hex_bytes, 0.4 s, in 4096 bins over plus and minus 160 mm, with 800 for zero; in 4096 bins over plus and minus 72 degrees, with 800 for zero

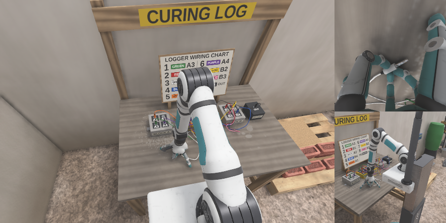R 71 977 464, 0 100 0, 55 0 84, 12, tips 0 -14 132, 108 -35 133, 8 12 132, -8 12 132, -108 -35 134. Base. Camera 976, 0 76 64, 100 0 0

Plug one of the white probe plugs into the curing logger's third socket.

80680479C800800800FFF8008008007F080680F8008008008027F07F880D80480A800800800
